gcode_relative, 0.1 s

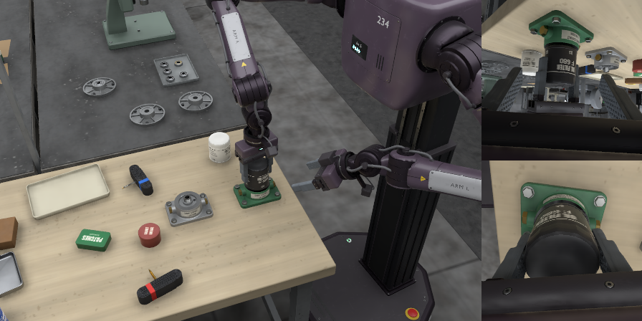R 371 -121 882, 0 0 -100, 100 6 0, 67. L 290 -2 932, 46 -67 -59, 82 57 0, 88. Base. Camera 859 814 1859, -32 -68 -66, -89 45 -3

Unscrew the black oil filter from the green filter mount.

T1 G91 G1 X0.0 Y0.0 Z0.0 A0.0 B0.0 C11.2 S57.7
